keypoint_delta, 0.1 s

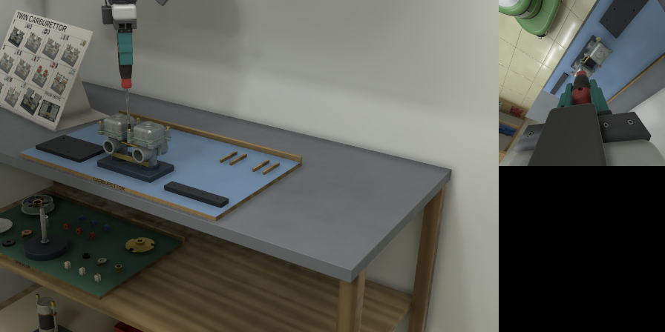R -270 403 1551, 0 100 0, -25 0 97, 31. Base. Camera 705, 1 39 92, 100 -2 0

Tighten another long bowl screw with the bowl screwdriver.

R500496499510501515492501486 B500500500
